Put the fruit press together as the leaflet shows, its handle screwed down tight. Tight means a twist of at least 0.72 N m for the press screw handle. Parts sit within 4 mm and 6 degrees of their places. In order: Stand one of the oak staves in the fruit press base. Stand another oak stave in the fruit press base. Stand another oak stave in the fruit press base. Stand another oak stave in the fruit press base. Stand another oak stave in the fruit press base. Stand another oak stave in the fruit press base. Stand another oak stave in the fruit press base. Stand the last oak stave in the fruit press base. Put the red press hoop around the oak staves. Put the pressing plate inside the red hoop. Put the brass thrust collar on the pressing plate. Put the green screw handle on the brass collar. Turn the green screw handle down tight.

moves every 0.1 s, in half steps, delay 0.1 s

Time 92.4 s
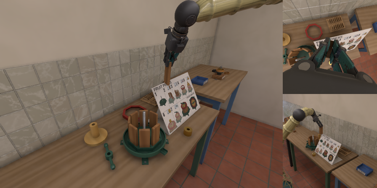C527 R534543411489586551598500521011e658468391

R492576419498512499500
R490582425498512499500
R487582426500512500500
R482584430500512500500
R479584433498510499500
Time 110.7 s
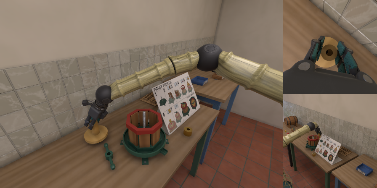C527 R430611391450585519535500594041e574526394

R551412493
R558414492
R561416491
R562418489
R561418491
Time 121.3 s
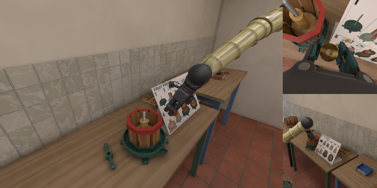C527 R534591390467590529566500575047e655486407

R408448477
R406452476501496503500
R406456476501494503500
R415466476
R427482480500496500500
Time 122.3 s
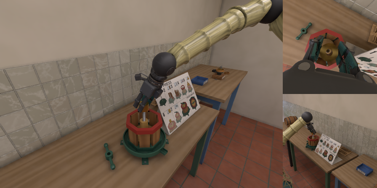C527 R500581382464589527561500579047e626483400

R501498498
hold
hold
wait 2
R501500498
R502506501499500497500
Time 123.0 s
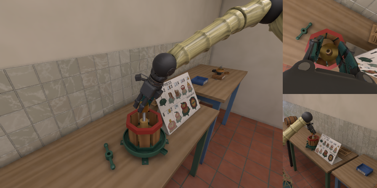C527 R500582382464589527561500579047e626484400

R502512501
R500514500
R501514498
R501516498
R501526498
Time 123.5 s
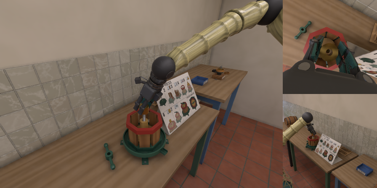C527 R500586382465590527561500579047e624485401

R501540498
R501544498
R500534500
R501522498
R501516498
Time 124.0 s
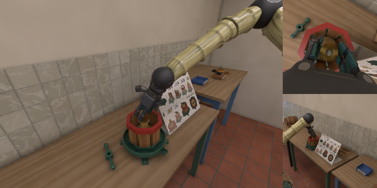C527 R500596382465590527561500579047e621489402

R501510498
hold
hold
R501502498500500500515
hold
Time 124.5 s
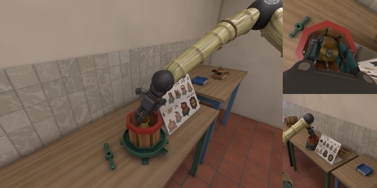C527 R500598382465590527561500579061e620489402

R500502500
hold
R500488500
R500468500
R498444499
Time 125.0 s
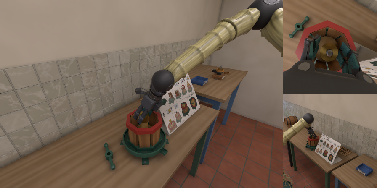C527 R500595382465590527561500579062e621488402

R496426495498502499500
R483426489496506495504
R467444481493510492500
R446472470489514486500
R428494460486520484500
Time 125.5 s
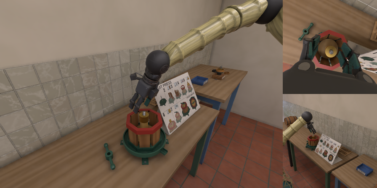C527 R491579377475594524568500573066e617484397

R416516454482524482500
R415534451481526484500
R418550453481524485500
R424558456481522485500
R436572462483520489500
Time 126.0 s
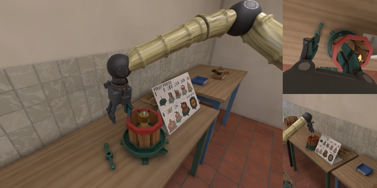C527 R469591364494599509583500555066e587498388

R451588472488514494500
R467598481491510495500
R473602486495508497500
R477596488494506499500
R480586487494506499500
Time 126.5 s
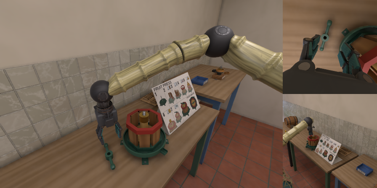C527 R460615359499600502588500548066e571516386

R486568493
R489544494498502499500
R496524495
R499510497
R500502500
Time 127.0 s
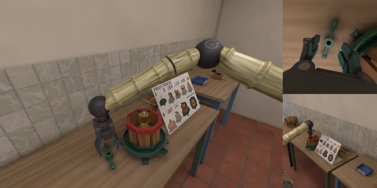C527 R458626358500600500589500546066e566524385

R500500500
hold
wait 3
R499520497500502500500
R496540495
R496548495
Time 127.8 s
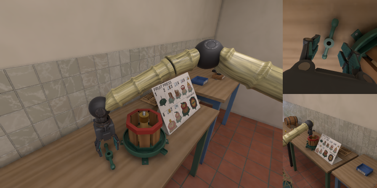C527 R458629358500600500589500546066e565527385

R499544497499500502500
R501532498
R500522500
R500512500
hold
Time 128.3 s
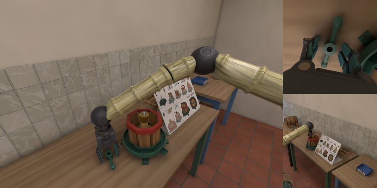C527 R457639357500600500589500546066e564532385

hold
R500498500500500500460
R498500499500500500460
R501500498500500500460
R501500498500500500460
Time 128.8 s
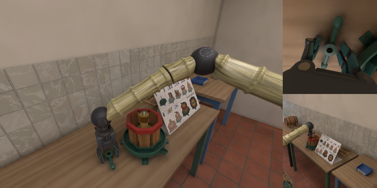C527 R457639357500600500589501546035e564531385

R500498500500500500490
R500498500500500500490
R500496500500500500490
R502478501500496500500
R505456503500492500500
R512428506500484500500
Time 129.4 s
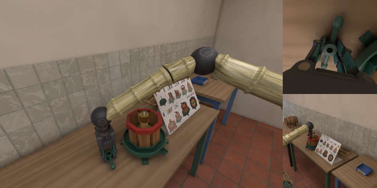C527 R457636358500600500588500548035e565529386

R519406507500476500500
R523396512500472500500
R525394513500468500500
R524394515500464500500
R525398513501464498500
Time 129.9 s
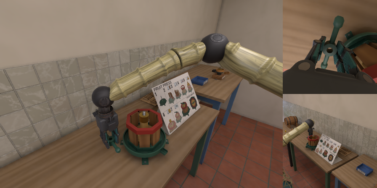C527 R463611360499600500573501568035e576516391

R528412512501464498500
R527430514498464499500
R528452515498464499500
R526466516500464500500
R527476514501462498500
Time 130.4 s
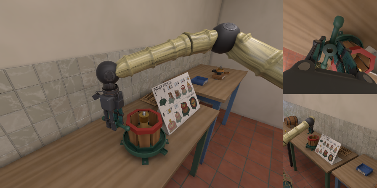C527 R471591365499600499542501591035e586510396

R527478514501462498500
R527480514500464500500
R527480514500464500500
R528480512500464500500
R527480514500464500500
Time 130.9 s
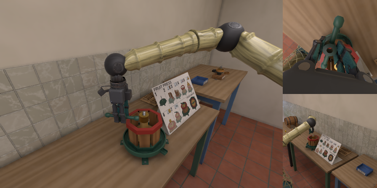C527 R478586368499600500511500599035e593510402

R527484514500464500500
R527484514498464499500
R528488512499464497500
R527490514501464498500
R525492513500464500500
